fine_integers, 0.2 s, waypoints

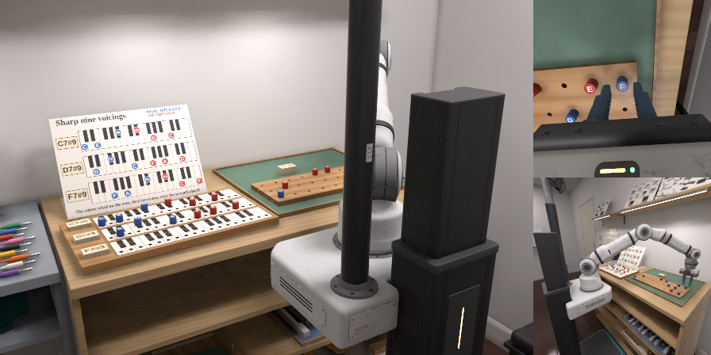R 607 -420 65, -1 1 -100, -1 -100 -1, 31. Base. Camera -757 701 586, 83 -45 -33, -48 -88 -2
60702,-41997,6498,-31344,160,120,3131,0,0,0

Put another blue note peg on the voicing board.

60651,-41926,5669,-31346,161,121,3131,4,-5,-6
